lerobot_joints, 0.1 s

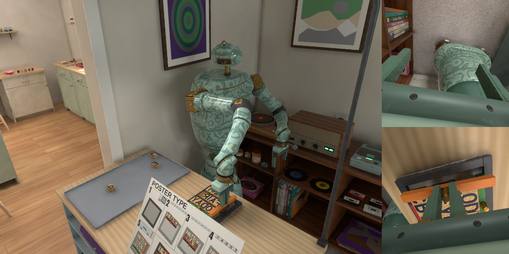R joints 107 -6 120 82 53 75 88, 489 -470 931, -1 0 -100, 3 -100 0, 13. L joints 25 43 -54 116 75 -110 92, 331 207 762, 0 0 -100, 0 -100 0, 110. Torso joints 339. Base. Camera 1102 -1137 1711, -70 57 -42, 65 76 -4
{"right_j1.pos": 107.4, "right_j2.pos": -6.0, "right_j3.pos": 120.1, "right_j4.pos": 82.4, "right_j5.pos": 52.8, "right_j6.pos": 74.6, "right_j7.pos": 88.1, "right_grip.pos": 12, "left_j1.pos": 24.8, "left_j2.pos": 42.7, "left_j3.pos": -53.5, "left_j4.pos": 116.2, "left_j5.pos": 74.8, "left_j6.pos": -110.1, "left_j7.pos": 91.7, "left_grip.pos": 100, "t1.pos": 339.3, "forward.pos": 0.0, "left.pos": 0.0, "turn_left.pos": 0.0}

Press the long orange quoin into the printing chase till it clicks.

{"right_j1.pos": 106.9, "right_j2.pos": -6.0, "right_j3.pos": 120.2, "right_j4.pos": 80.2, "right_j5.pos": 52.6, "right_j6.pos": 74.9, "right_j7.pos": 87.9, "right_grip.pos": 6, "left_j1.pos": 24.8, "left_j2.pos": 42.7, "left_j3.pos": -53.5, "left_j4.pos": 116.2, "left_j5.pos": 74.8, "left_j6.pos": -110.1, "left_j7.pos": 91.7, "left_grip.pos": 100, "t1.pos": 339.3, "forward.pos": -0.2, "left.pos": -0.2, "turn_left.pos": 0.0}
